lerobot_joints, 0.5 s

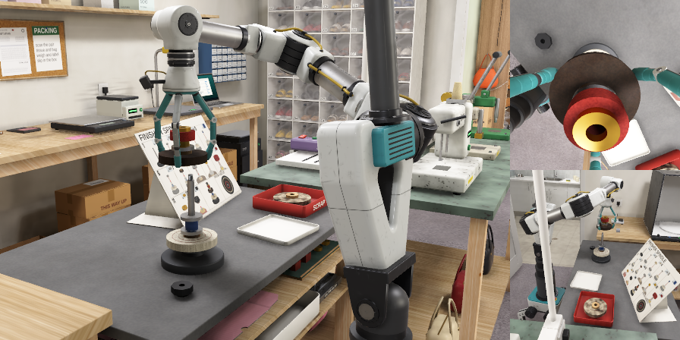R joints 123 16 -90 87 -66 98 -52, 471 68 261, 1 1 -100, 57 -82 0, 102, tips 0 -58 199, 49 29 199, -50 29 200. Torso joints 257. Base. Camera -404 931 519, 60 -77 -23, -79 -61 0
{"j1.pos": 123.0, "j2.pos": 16.1, "j3.pos": -90.0, "j4.pos": 87.3, "j5.pos": -65.6, "j6.pos": 97.6, "j7.pos": -51.7, "grip.pos": 58, "thumb_x.pos": 0.0, "thumb_y.pos": -57.6, "thumb_z.pos": 198.9, "index_x.pos": 49.2, "index_y.pos": 28.9, "index_z.pos": 199.4, "middle_x.pos": -49.6, "middle_y.pos": 29.4, "middle_z.pos": 199.6, "t1.pos": 256.7, "forward.pos": 0.0, "left.pos": 0.0, "turn_left.pos": 0.0}

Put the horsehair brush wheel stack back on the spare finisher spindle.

{"j1.pos": 122.4, "j2.pos": 18.5, "j3.pos": -90.2, "j4.pos": 90.3, "j5.pos": -66.1, "j6.pos": 97.6, "j7.pos": -51.3, "grip.pos": 50, "thumb_x.pos": 0.0, "thumb_y.pos": -36.6, "thumb_z.pos": 197.3, "index_x.pos": 20.9, "index_y.pos": 12.3, "index_z.pos": 195.5, "middle_x.pos": -21.1, "middle_y.pos": 12.4, "middle_z.pos": 196.1, "t1.pos": 256.7, "forward.pos": 0.0, "left.pos": 0.1, "turn_left.pos": 0.0}
